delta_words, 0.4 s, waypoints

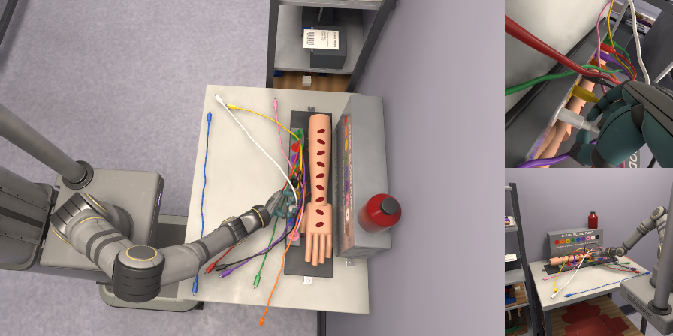R 126 1014 262, 92 39 -10, 14 -8 99, 7, tips 15 26 90, 15 53 91, 5 37 62. Base. Camera 1901, -1 94 35, 100 1 0

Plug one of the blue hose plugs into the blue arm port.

R left 19 up 15 near 1 close 1t501500500i500500500m500500500 B500500500
